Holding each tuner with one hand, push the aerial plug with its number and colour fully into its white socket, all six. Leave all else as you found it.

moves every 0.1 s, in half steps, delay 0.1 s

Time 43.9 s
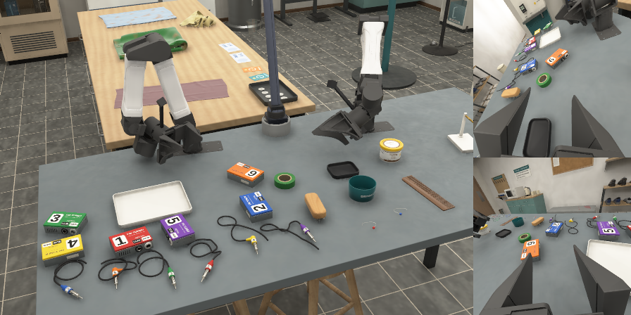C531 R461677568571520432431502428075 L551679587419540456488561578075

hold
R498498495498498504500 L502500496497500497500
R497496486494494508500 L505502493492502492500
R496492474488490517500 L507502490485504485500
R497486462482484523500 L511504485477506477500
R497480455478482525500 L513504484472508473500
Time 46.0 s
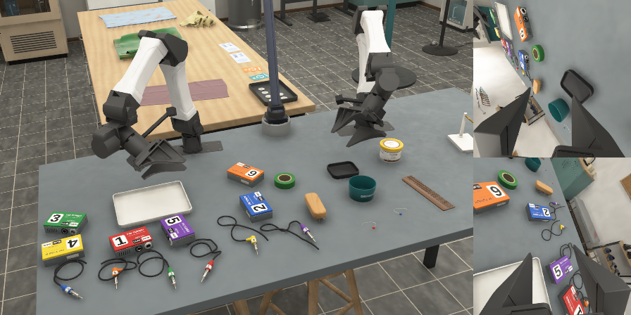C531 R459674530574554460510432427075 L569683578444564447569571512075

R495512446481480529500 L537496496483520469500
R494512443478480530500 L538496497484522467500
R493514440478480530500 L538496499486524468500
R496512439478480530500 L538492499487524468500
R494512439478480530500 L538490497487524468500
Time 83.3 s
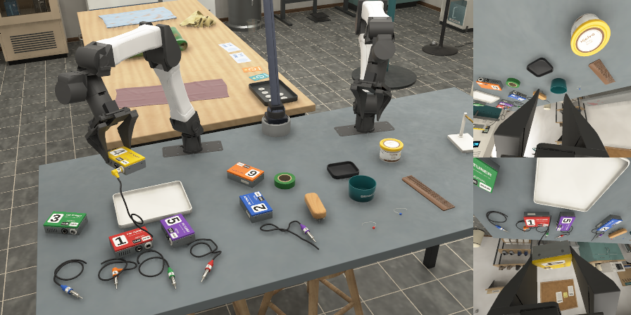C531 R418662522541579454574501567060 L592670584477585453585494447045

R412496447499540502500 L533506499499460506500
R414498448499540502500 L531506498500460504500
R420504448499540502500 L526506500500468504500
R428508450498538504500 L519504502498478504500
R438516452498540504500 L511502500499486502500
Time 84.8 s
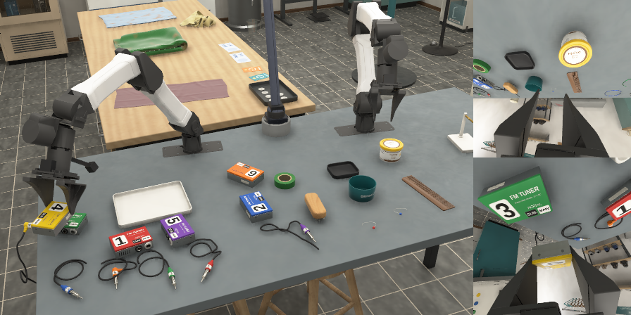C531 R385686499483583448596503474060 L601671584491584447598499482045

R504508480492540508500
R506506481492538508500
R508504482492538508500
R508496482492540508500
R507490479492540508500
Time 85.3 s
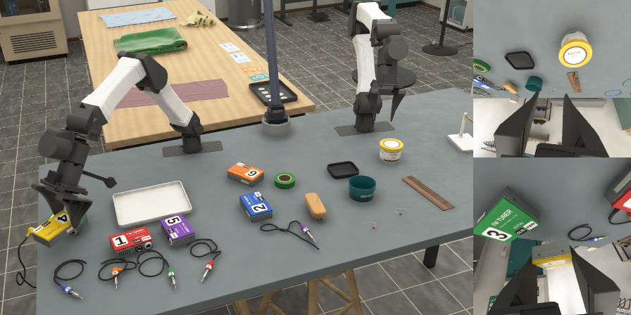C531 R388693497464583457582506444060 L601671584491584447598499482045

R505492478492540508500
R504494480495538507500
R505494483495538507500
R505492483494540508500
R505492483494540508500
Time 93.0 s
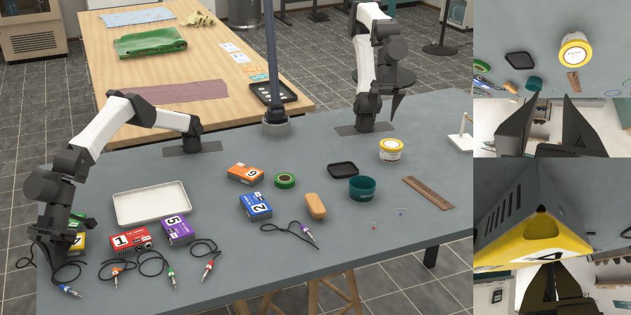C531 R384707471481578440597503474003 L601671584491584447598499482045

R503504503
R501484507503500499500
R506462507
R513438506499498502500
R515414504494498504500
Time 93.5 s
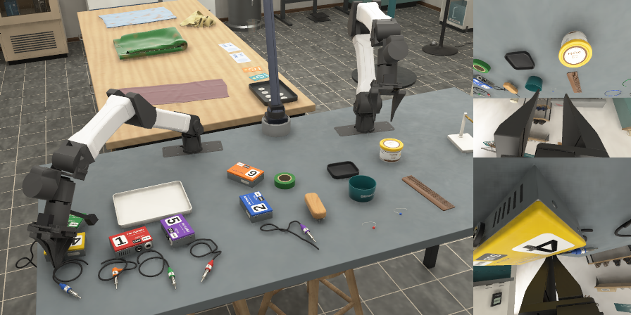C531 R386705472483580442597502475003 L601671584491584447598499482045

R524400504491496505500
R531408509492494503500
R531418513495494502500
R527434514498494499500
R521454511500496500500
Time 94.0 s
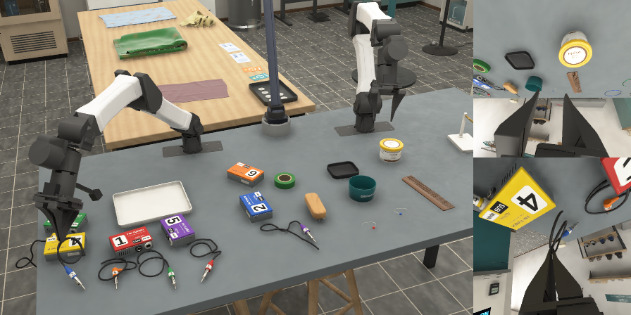C531 R392685474483576437598503478003 L601671584491584447598499482045

R509460504
R504472500
hold
hold
hold
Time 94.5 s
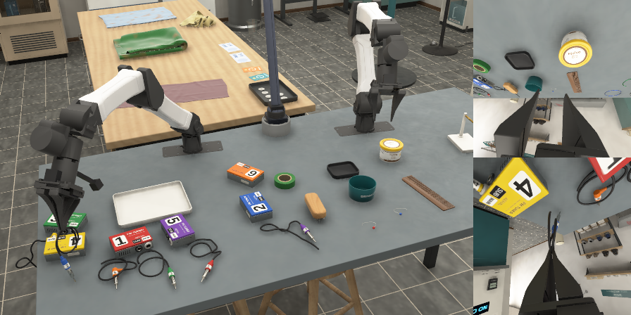C531 R393680475484576437598503479003 L601671584491584447598499482045

hold
R509480508500498500500
R517464516
R525436528500496500500
R535416535497494501500
R547414542497492501500
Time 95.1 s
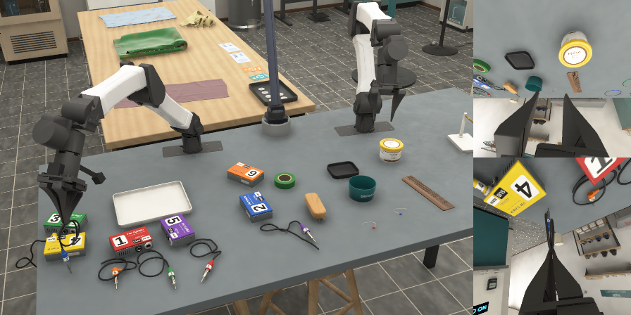C531 R396675477485576437598503480003 L601671584491584447598499482045

R558430547500490500500
R577462555503484499500
R591488567505480498500
R602502576507478499500
R602504576507480499500
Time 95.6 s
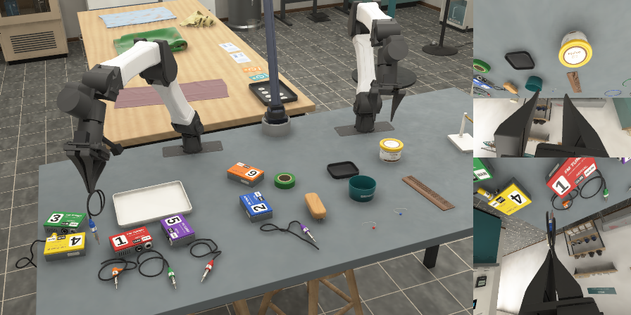C531 R412661489492575435600503491003 L601671584491584447598499482045

R598498577504480500500
R595494578503478499500
R597490574502478501500
R598490570502478501500
R598494570502478501500
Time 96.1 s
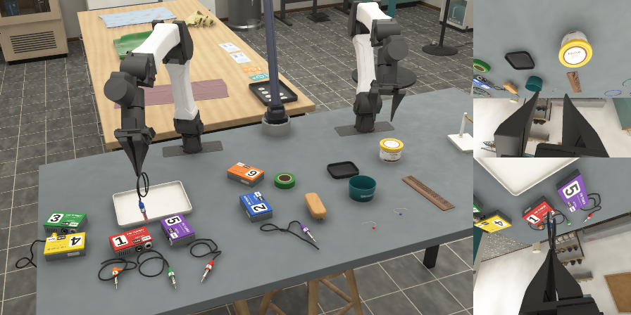C531 R436662507503578438600502508003 L601671584491584447598499482045

R592498574504480500500
R592500574504480500500
R591500572504480502500
R593498572502478501500
R596496576502478501500
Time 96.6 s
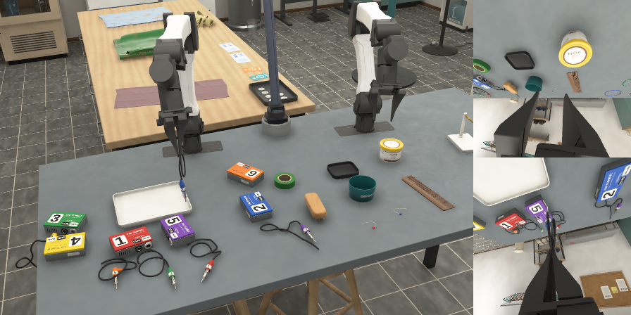C531 R459662523515579441596502526003 L601671584491584447598499482045

R595502578504480502500
R596506576504480502500
R597506572504480502500
R596502570503480503500
R595502569501478503500
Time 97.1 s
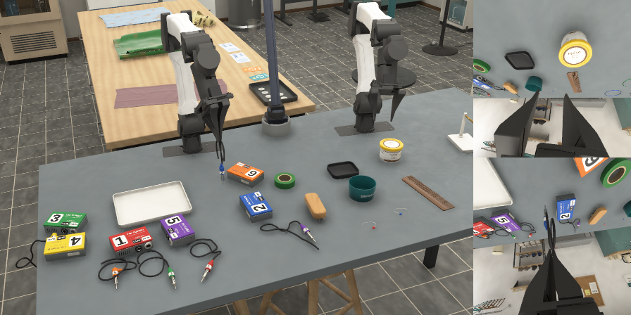C531 R483662541525580446590502544003 L601671584491584447598499482045

R593504572501478503500
R590508573501480503500
R594508571501480503500
R594508571503480503500
R595510569503480503500
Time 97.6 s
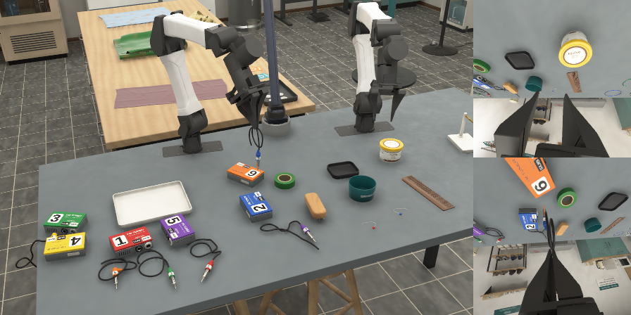C531 R506662558534581452579503561003 L601671584491584447598499482045

R581520561502484501500
R566538550502488501500
R544556534501492503500
R529568523
R523570523501500503500
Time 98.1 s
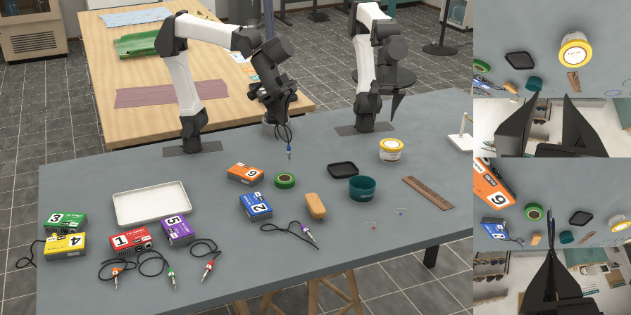C531 R524669571539582458571503570003 L601671584491584447598499482045

R528566525
R535562535
R537558542
R538556544
R534556543
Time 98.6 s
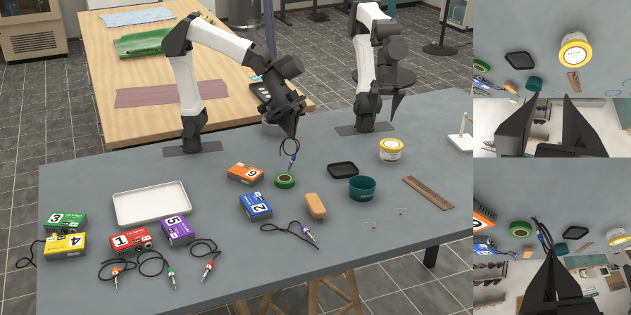C531 R532683577539582457571503570003 L601671584491584447598499482045

R531554539500500504500
R528550536
R526552531
R523554527500498500500
R519550521
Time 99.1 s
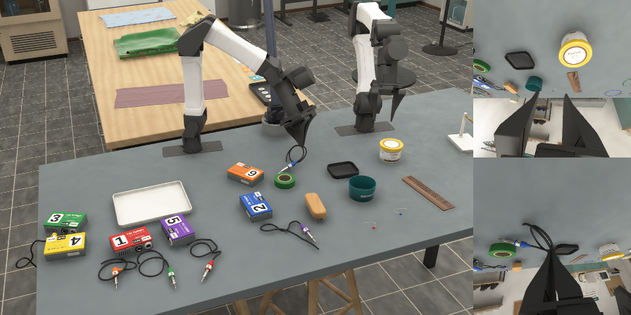C531 R540695586537582457571504570003 L601671584491584447598499482045

R516542518
R512534514
R507526509
R502518505
hold
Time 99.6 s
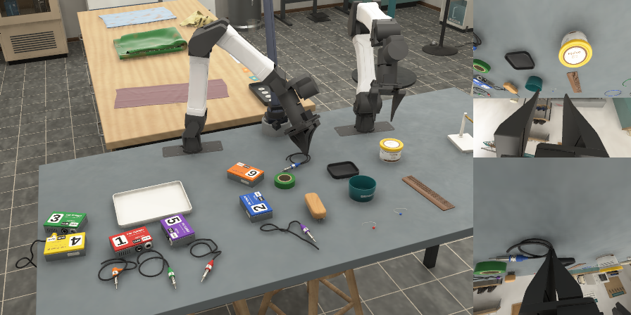C531 R544704590538582457570504571003 L601671584491584447598499482045

hold
hold
hold
hold
hold
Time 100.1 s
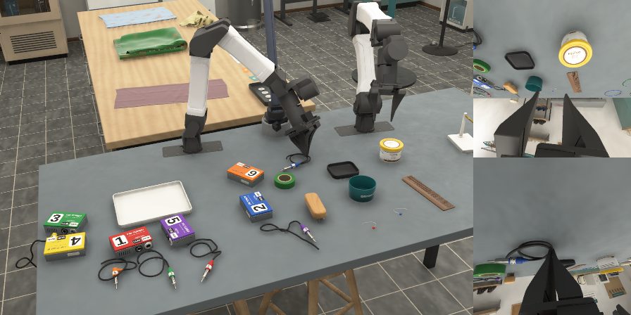C531 R544705590538582457570504571003 L601671584491584447598499482045

hold
hold
hold
hold
hold
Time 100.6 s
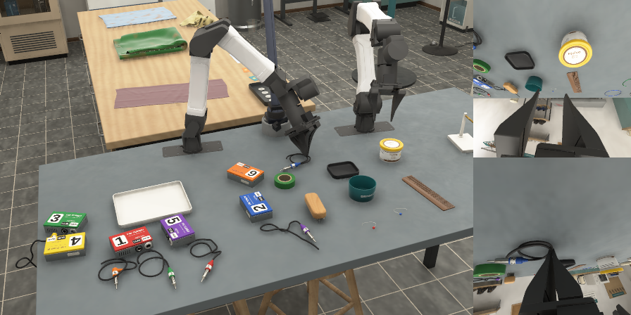C531 R544705590538582457570504571003 L601671584491584447598499482045

hold
hold
hold
hold
hold
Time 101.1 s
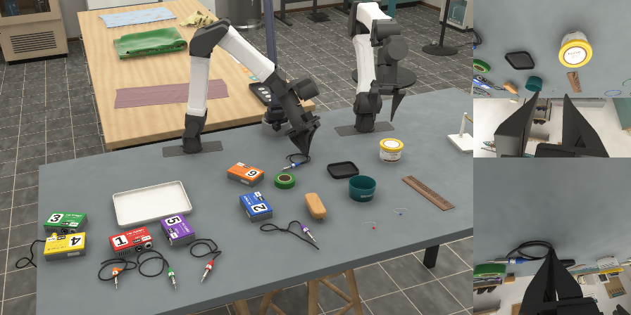C531 R544705590538582457570504571003 L601671584491584447598499482045

R499502502500500500540 L488506497500506500500
R499496502500500500540 L471512496500514500500
R497480497500500500540 L448522495500524500500
R492464488501502498540 L431530492502532501500
R481452472502504496527 L421534492502536501500
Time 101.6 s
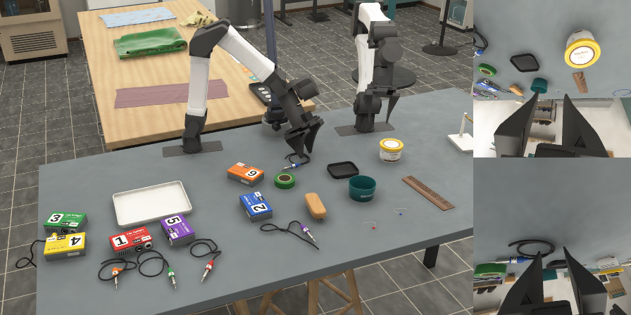C531 R543704589537582457571505571048 L595673583487584448596499473045

R467454449501508498500 L420532494500536500500
R454468424502512501500 L416530497500538500500
R446486412503516503500 L418530498500538500500
R442494406505518504500 L418530498501538498500
R441494409506516502500 L419528500500538500500
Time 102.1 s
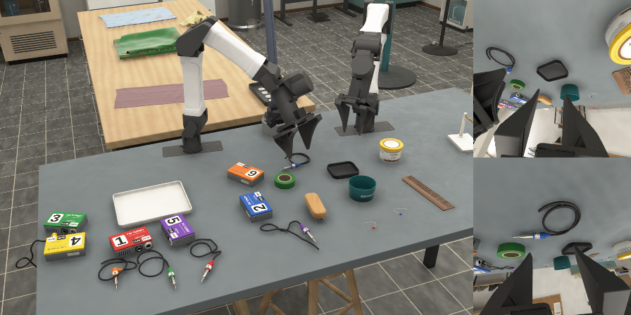C531 R535696576534583455576504565075 L576681582470584455583499444045

R438496410504516502500 L419528500502538501500
R439498409504516502500 L418526500500540500500
R438498410504516502500 L418526500500540500500
R441494409504516502500 L416526497499538502500
R440494407504518502500 L417526495499538502500
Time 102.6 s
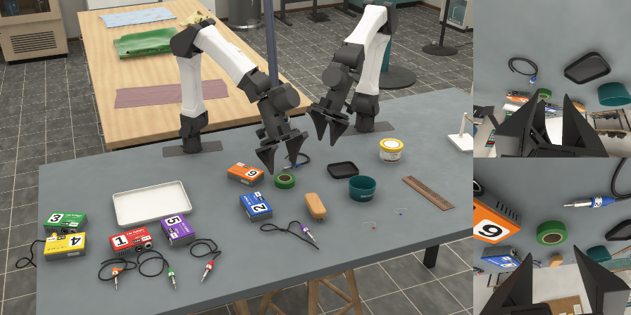C531 R521696553525585454585503553075 L556687582458584467561500421045

R440498407504518502500 L423524497500536500500
R437498408504516502500 L437520499500530500500
R442496412504514502500 L455514498499522502500
R453494428504512502500 L475508498
R466496448502510501500
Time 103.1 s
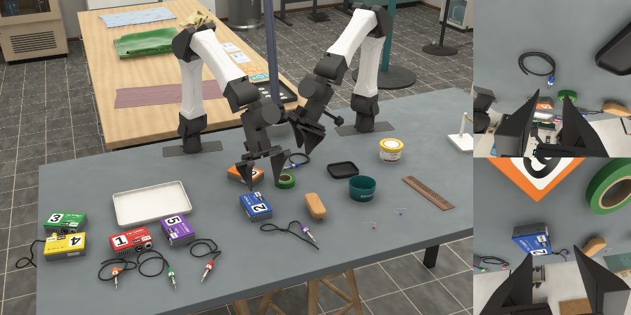C531 R507695531517587453592503540075 L540693581450584479538500408045

R479498473 L494500499500502500500
R491500490
L496498498
hold
hold
hold
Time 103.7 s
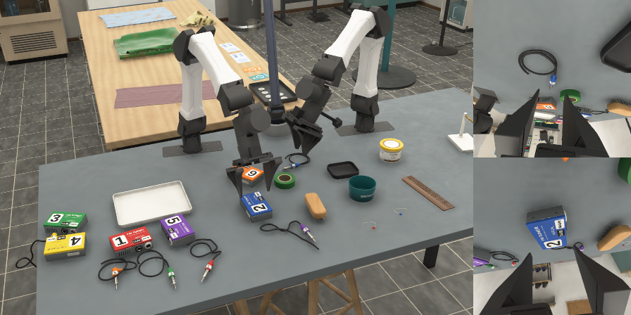C531 R502694524515587453593504535075 L539693581450584480537500407045

R505506493 L496508498500500500481
R510514487501498498500 L494516498
R512528477 L493528495
R514538473 L490536493
R513546469 L488540493
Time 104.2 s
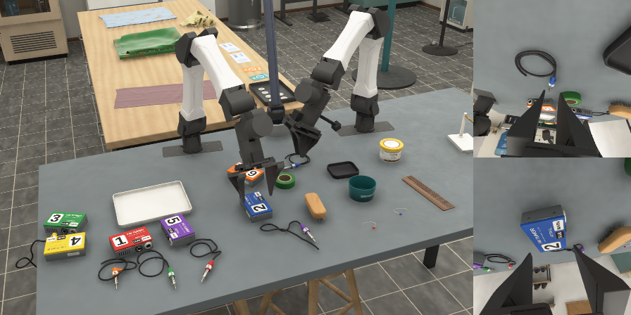C531 R503698522515587454593503536075 L537696580449584480537500407026

R511546470 L488536493501498498500
R509538473 L489532495
R508528482 L488528497
L492522499
R503506493 L496516500
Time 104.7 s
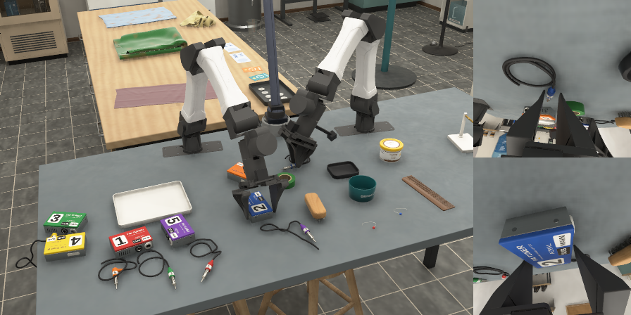C531 R506707516515587454593503536075 L534704579450584480537500407026

hold
hold
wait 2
R502498494498498499460 L499508502500500500474
R503496493496498498460
R502496494497500497460
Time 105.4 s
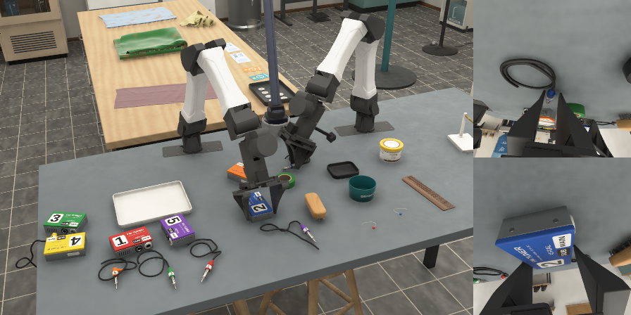C531 R506707516515587453593503536071 L534704578450584479537499407015

R504494495499500497490 L501506503
R504484495498500499490 L501494503
R502468496498500499490 L499478502500500500500
R502446501499502497500 L496448498
R507428509503502497500 L493422495
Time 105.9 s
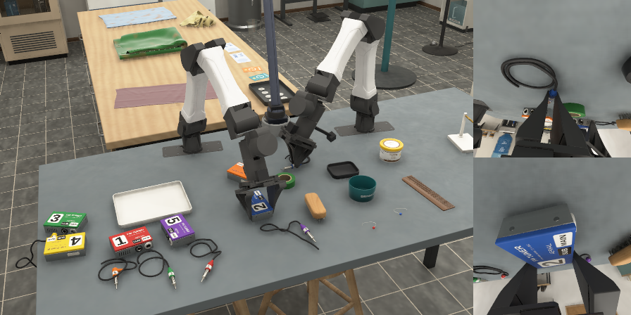C531 R506706516515588454593503537060 L534703579450584480537500407011

R512434529513504499500 L494406493494504499500
R516454548524508499500 L500406496491508496500
R516468565532510501500 L506414501487512490500
R516474570537510501500 L511426505481516483500
R515478572537510501500 L513440506478520480500
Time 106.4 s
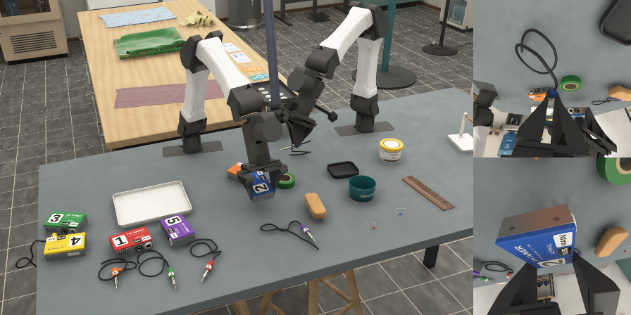C531 R507695526512594469595499532060 L534684578452585478533494406011

R515482576539512499500 L511450505475520478500
R514482578539512499500 L513462506474520480500
R517480577540512498500 L512470507473522482500
R520478576538510497500 L513472506472522484500
R520478576539512495500 L513472506470522485500
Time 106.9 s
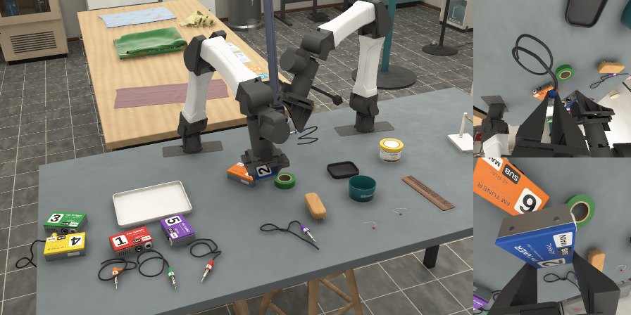C531 R510691545510600501597490522060 L538674579463587468513471405011

R520480576539512495500 L512474507469520487500
R518480575540512493500 L510476507471520487500
R519480578540512493500 L508476506470520489500
R520478580541514491500 L509472504467522490500
R520478580541514491500 L509472504466522492500
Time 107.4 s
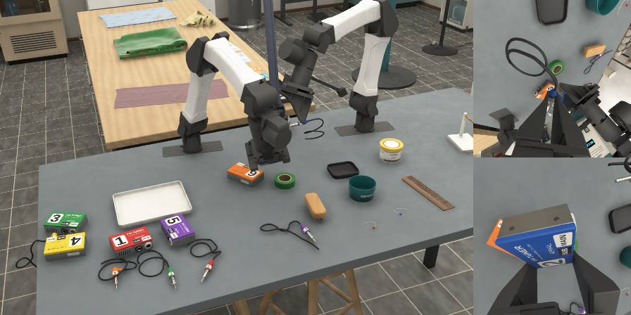C531 R514687563515594532598482508060 L540668581465581453493448415011

R516476574539514491500 L509472504466520492500
R513476562532510492500 L509474504467520495500
R508478547523508492500 L508476506468520497500
R508484527513506495500 L496486505475516498500
R504488515 L481496505482512497500
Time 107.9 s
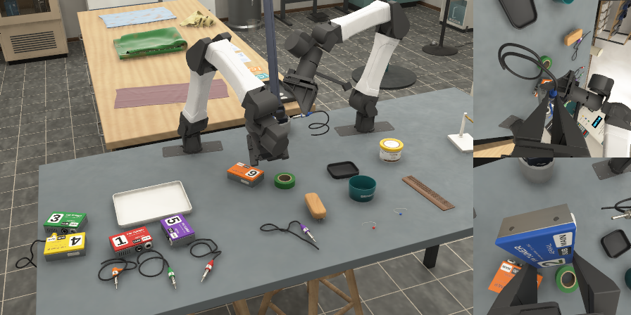C531 R517684578523581554597476494060 L542662582460569439476428435011

L473502502489506500500
L476502501
L484500497
hold
hold
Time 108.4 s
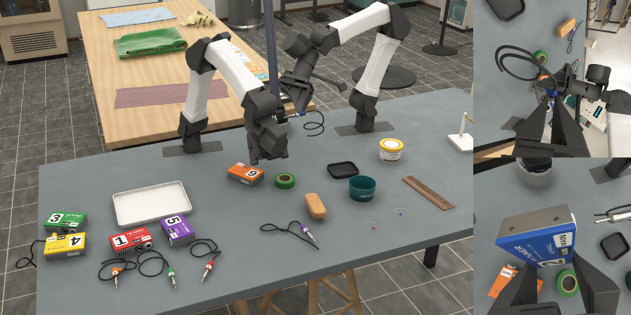C531 R517683579524580555597476492060 L538662583457564436472423442011

hold
hold
L491494501
L483494504498502504500
L474494504
L470496504500502504500
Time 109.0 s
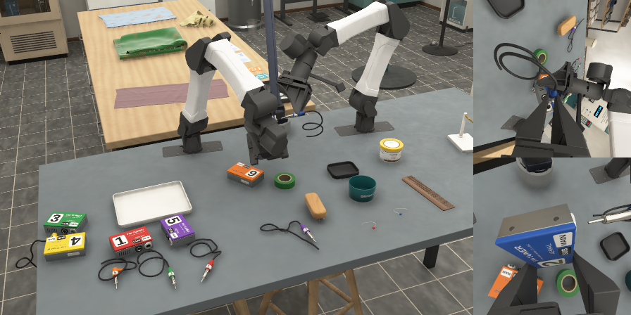C531 R517684579524580555597476492060 L536662583456564437471423443011

L468498504
L469500502
L474500500
L481500498
hold
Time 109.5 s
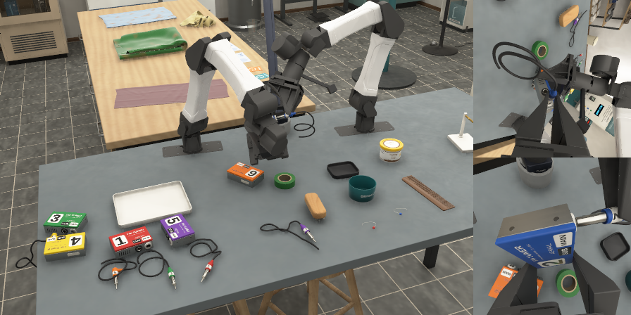C531 R517684579524580555597476493060 L530663584456564437471423442011

hold
hold
hold
hold
R511488505504504495500 L479496504501504507500
R521484502503508493500 L464494508504508511500
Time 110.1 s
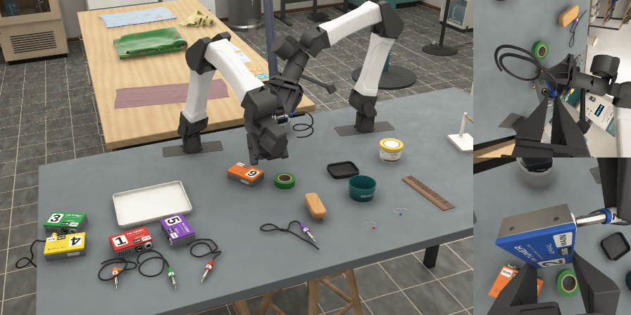C531 R517684579524580555597476493060 L530663584456564437471423442011

R538474499506514487500 L436492523507518518500
R555464498510520482500 L405488538512526529500
R570454495514528478500 L375484553516536539500
R581444493516534472500 L349480568519546547500
R599434492519538467500 L320474586522556555500
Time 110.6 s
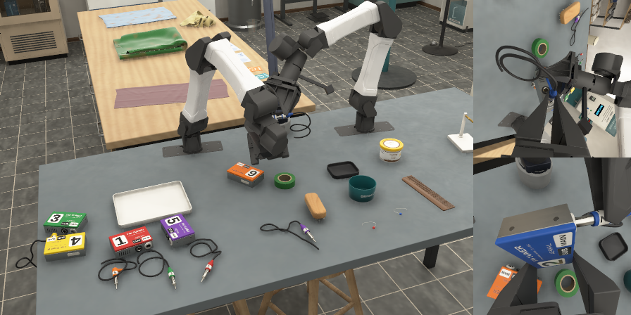C531 R518683579526579555596474492060 L527663585454564438472424442011

R617420491523544462500 L295466604526566566500
R627414489524548458500 L286458613528572571500
R630410486525548456500 L284452619529576574500
R633408485526548455500 L284448619529576574500
R628410485525548456500 L290448615528574571500
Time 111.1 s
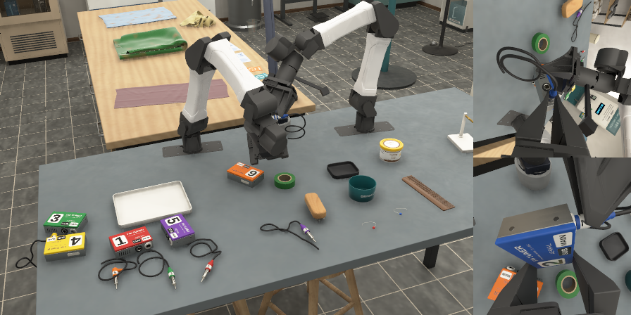C531 R518683580527578556596474490060 L523664586452564440472424441011

R615424486521544461500 L312454598524564565500
R600438486518538468500 L337462580521554557500
R585452489515532474500 L363472565518544549500
R570464493513528480500 L389480550516536539500
R554474495511522485500 L415486535511526531500
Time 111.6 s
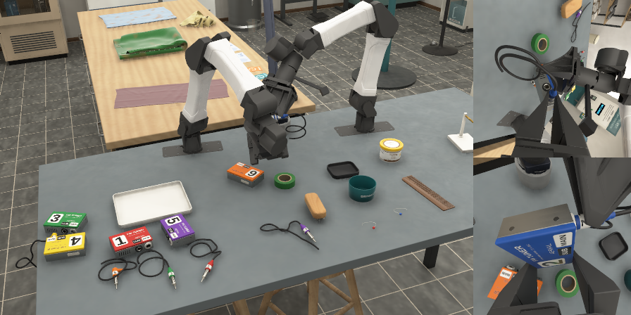C531 R518683580526579556596475491060 L524664585454564439472424442011

R538482497507516490500 L440490522506518522500
R520490500505508493500 L466492509503508512500
R503496499503502499500 L492492499498500504500
R487502501500494504500 L518494488494492493500
R475506502499488508500 L536498483490486487500
R488502502498492504500 L517500492494492493500
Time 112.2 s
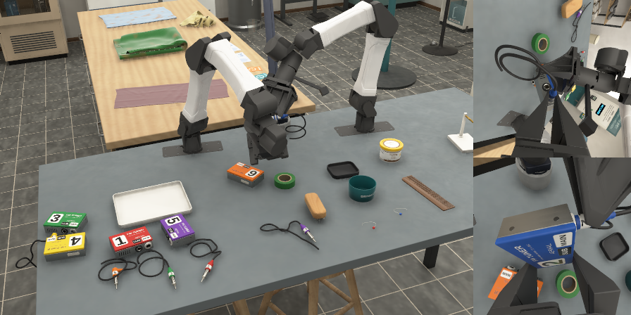C531 R517683579525579556597476491060 L525664584456564438471424442011

R506494501499498497500 L495502502498500499500
R507494499501502498500 L490502502499502502500
hold
hold
L494502499499500502533
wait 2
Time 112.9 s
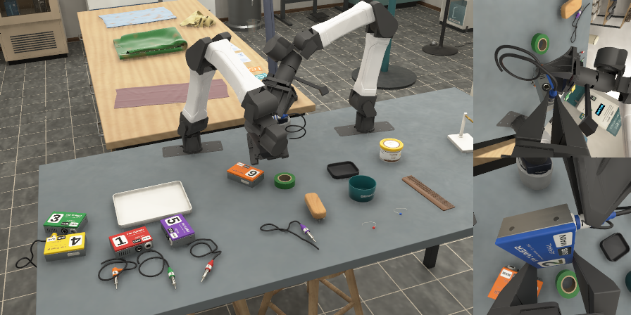C531 R517683580525579556597476492060 L524664585455564437471423442011

hold
R505494498 L496500500
R504494495499500497500 L506488507
R502494494496498498500 L520474515
R501492483488496497500 L540456528501498503500
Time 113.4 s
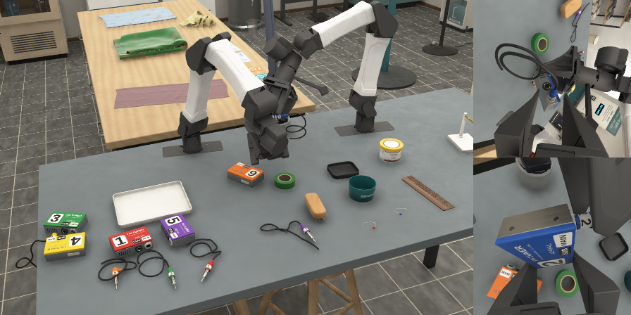C531 R517683579525580555597475492060 L524664585455564437471423442044

R497490466479494493500 L552448535501494503500
R497488455470490489500 L558462527508484501500
R493486449465488490500 L558486512513474501500
R493482445465486491500 L554504501519468502500
R493478440464486493500 L552510496521466502500
